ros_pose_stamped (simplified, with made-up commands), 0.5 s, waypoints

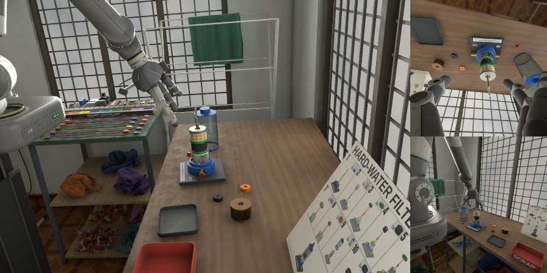R 513 184 1088, 43 12 -89, -26 97 0, 117, tips 0 -74 176, 30 124 157, 0 66 178, -30 125 157. Base. Camera 844 -839 1437, -21 90 -38, 98 19 -8
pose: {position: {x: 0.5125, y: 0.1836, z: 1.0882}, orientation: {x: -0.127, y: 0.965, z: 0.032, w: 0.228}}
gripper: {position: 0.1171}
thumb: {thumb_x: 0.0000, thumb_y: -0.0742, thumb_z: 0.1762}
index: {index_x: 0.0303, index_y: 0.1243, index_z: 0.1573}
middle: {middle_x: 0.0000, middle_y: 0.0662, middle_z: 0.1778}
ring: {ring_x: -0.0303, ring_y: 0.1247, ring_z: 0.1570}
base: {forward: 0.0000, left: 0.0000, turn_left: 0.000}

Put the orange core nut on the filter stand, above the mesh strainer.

pose: {position: {x: 0.6129, y: 0.1627, z: 1.1158}, orientation: {x: 0.022, y: 0.990, z: -0.002, w: 0.142}}
gripper: {position: 0.0803}
thumb: {thumb_x: 0.0000, thumb_y: -0.0589, thumb_z: 0.1763}
index: {index_x: 0.0303, index_y: 0.1245, index_z: 0.1577}
middle: {middle_x: 0.0000, middle_y: 0.0429, middle_z: 0.1729}
ring: {ring_x: -0.0303, ring_y: 0.1247, ring_z: 0.1571}
